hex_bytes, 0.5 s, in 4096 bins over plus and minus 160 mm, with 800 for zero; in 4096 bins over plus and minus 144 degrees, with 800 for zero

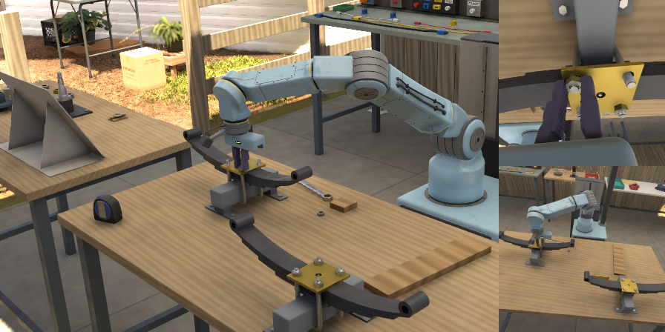R -74 697 1759, 0 100 0, -73 0 68, 16. Camera 824, -3 37 93, 100 7 0

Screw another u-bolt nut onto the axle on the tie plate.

7AD7D58048007FEB2EE98
